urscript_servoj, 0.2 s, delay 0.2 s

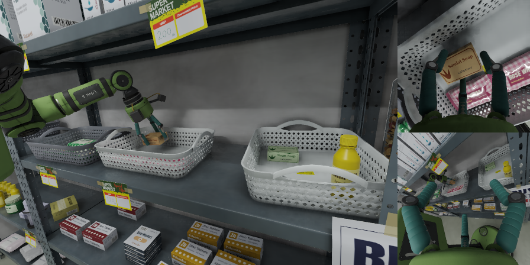R joints 37 65 -5 141 -71 50 2, 367 -91 347, 36 91 -22, 92 -39 -9, 102. L joints -43 56 60 112 -113 85 36, 327 574 64, 38 13 -92, 67 -73 17, 68. Torso joints 755. Camera 281 -153 251, 27 93 -25, 95 -30 -8
servoj([0.6418, 1.1398, -0.0853, 2.4669, -1.2464, 0.8653, 0.0405]) # right
rq_move(0) # right
servoj([-0.7589, 0.9861, 1.0394, 1.9473, -1.9798, 1.4787, 0.6224]) # left
rq_move(84) # left
set_torso([0.755])

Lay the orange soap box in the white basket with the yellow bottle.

servoj([0.6379, 1.1409, -0.0814, 2.4678, -1.2450, 0.8645, 0.0391]) # right
servoj([-0.6989, 0.9098, 0.9878, 2.1077, -2.0780, 1.2905, 0.7272]) # left
rq_move(184) # left
